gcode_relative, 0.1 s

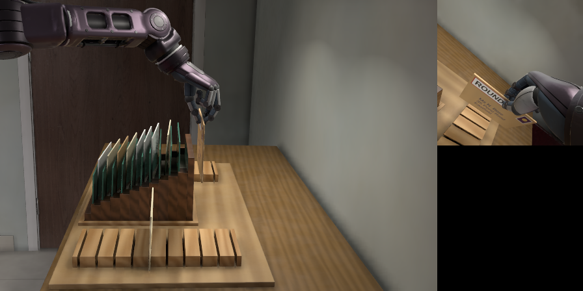R 642 -207 295, 4 -1 -100, 100 -2 4, 0, tips 12 33 104, 20 44 105, 6 45 105, -8 36 47, -18 35 43. Base. Camera 574 -1237 521, 10 96 -26, 100 -9 4

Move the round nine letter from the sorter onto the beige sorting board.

G91 G1 X1.2 Y-5.7 Z-22.1
